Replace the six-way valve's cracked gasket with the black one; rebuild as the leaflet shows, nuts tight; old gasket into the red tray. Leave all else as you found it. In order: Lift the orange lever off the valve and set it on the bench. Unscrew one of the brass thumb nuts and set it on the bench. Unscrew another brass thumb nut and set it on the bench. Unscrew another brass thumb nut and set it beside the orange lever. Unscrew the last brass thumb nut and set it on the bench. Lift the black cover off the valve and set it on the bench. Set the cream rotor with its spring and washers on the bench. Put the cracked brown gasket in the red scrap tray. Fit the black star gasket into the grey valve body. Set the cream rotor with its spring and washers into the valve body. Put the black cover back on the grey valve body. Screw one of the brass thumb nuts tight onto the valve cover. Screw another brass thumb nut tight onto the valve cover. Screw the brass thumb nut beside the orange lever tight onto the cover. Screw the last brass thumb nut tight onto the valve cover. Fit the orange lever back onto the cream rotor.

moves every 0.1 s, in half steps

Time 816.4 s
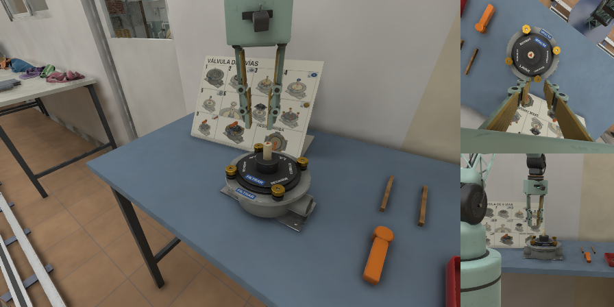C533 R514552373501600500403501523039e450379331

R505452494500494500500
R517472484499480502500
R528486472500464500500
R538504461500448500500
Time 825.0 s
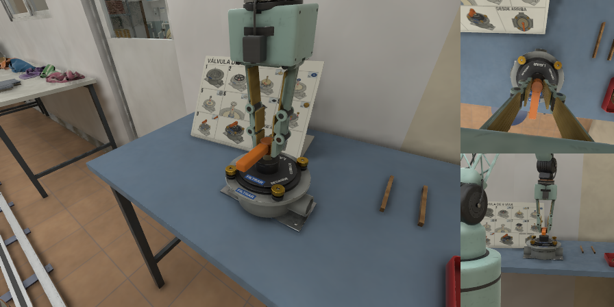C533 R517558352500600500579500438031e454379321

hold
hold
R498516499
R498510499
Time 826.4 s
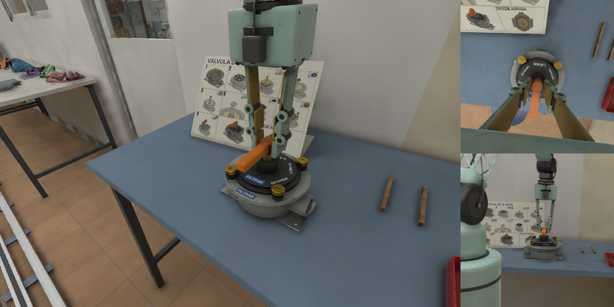C533 R517558352500600500579500438041e454378321

hold
hold
R500498500500500500540
R500488500500500500540
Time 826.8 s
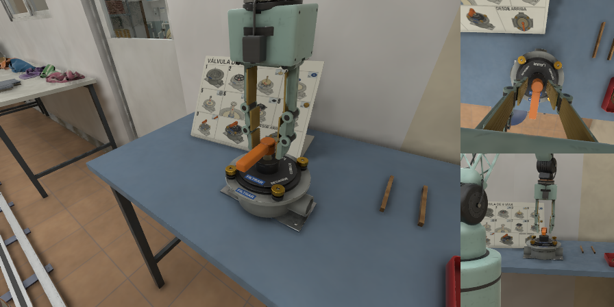C533 R517558352500600500579500438061e454378321

R500474500500500500540
R500450500500500500540
R498428499499500502540
R488416494499500502540
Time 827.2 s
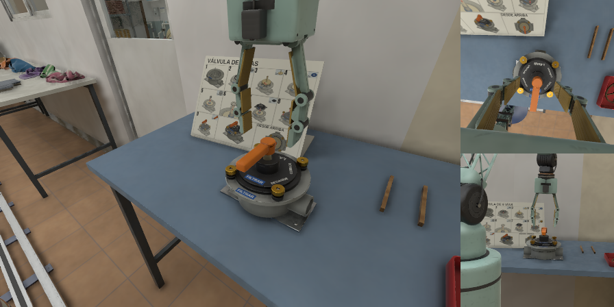C533 R517548352500600500579500438105e448373318

R477416488500500500540
R458422481500500500540
R442434472499500502540
R432450467499500502529
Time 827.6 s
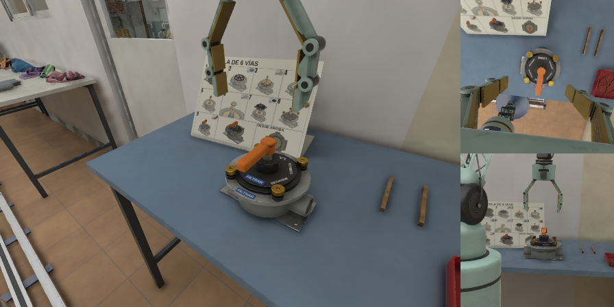C533 R508531348501600500579499438162e432363310

R425460461
R424470461
R429478463
R448488475
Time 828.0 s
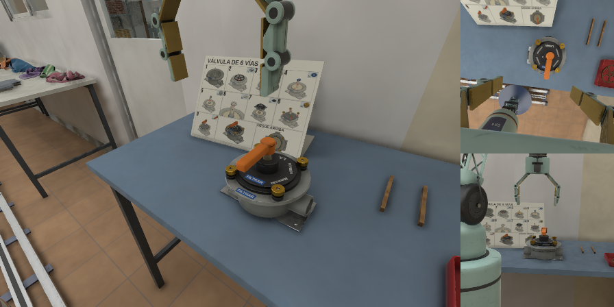C533 R492524340502600501579499438176e416355302

R467496485
R486500493
R495500497
hold
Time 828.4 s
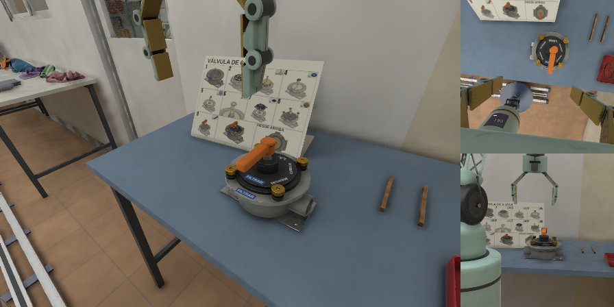C533 R488523338501600500579499438176e413354300

hold
hold
hold
hold
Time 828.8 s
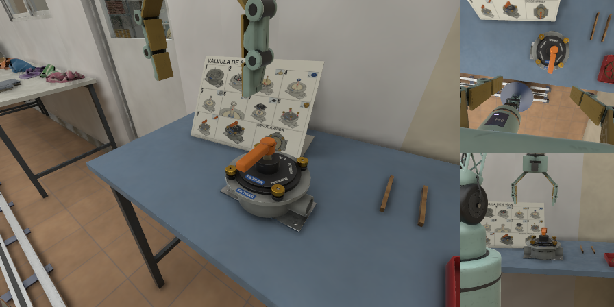C533 R488523338500600500579500438176e413354300

hold
hold
hold
hold
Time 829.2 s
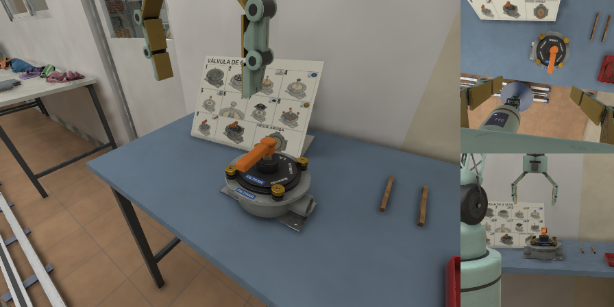C533 R488523338500600500579500438176e413354300

hold
hold
hold
hold
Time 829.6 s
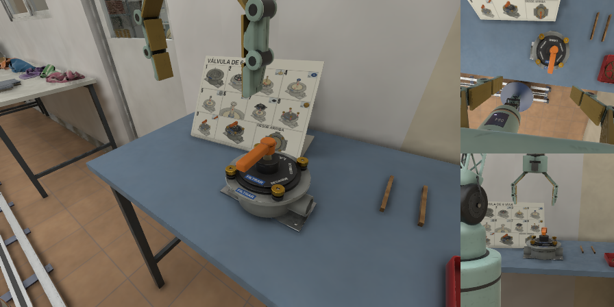C533 R488523338500600500579500438176e413354300

done
